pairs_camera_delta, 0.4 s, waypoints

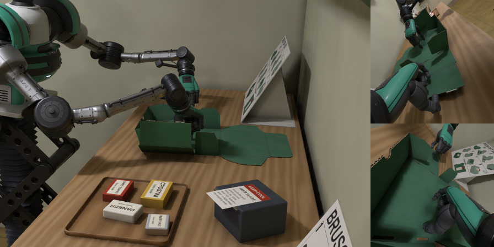R 3 54 1467, 7 96 29, 35 -29 89, 46, tips 13 5 123, 15 88 124, 6 44 74, -10 40 66, -21 39 60. L -7 -42 1747, -1 97 26, -8 -26 96, 31, tips 16 -15 108, 16 -78 108, 6 -44 74, -10 -40 66, -21 -39 60. Base. Camera 533, 2 -95 -32

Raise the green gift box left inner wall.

R: position x=-1 y=+17 z=+1 rotation rx=-0.7 ry=-0.4 rz=+1.0 grip=-15 thumb thumb_x=+0 thumb_y=+10 thumb_z=+0 index index_x=+2 index_y=-10 index_z=+1 middle middle_x=+0 middle_y=+0 middle_z=+0 ring ring_x=+0 ring_y=+0 ring_z=+0 little little_x=+1 little_y=+0 little_z=+0 | L: position x=+1 y=-21 z=-32 rotation rx=-0.1 ry=-0.1 rz=+0.2 grip=-3 thumb thumb_x=+0 thumb_y=-3 thumb_z=-2 index index_x=-1 index_y=-1 index_z=+0 middle middle_x=+0 middle_y=+0 middle_z=+0 ring ring_x=+0 ring_y=+0 ring_z=+0 little little_x=+0 little_y=+0 little_z=+0 | base forward=+0 left=+0 turn_left=+0.0
